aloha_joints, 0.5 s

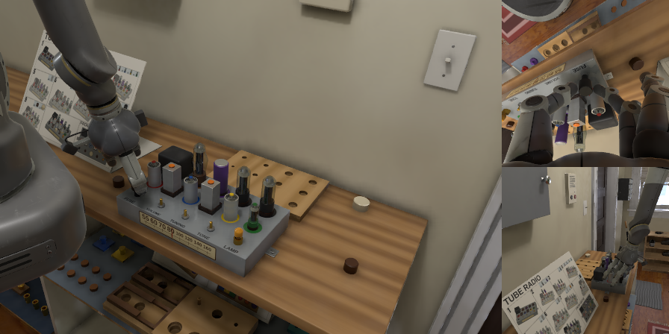R joints -67 38 -20 136 -4 -2 -22, 370 262 94, 26 0 -96, 18 98 5, 28, tips 0 -26 176, 30 102 173, 0 25 179, -30 101 173. Torso joints 884. Base. Camera 53 -463 610, 57 63 -52, 77 -63 7
[-1.169, 0.667, -0.347, 2.372, -0.065, -0.039, -0.390, 0.18, 0.000, -0.026, 0.176, 0.030, 0.102, 0.173, 0.000, 0.025, 0.179, -0.030, 0.101, 0.173, 0.884, 0.000, 0.000, 0.000]

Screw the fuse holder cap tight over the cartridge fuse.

[-0.788, 0.622, -0.140, 2.426, -0.651, -0.246, -0.795, 0.19, 0.000, -0.027, 0.176, 0.030, 0.120, 0.162, 0.000, 0.025, 0.178, -0.030, 0.124, 0.158, 0.884, 0.000, 0.000, 0.000]
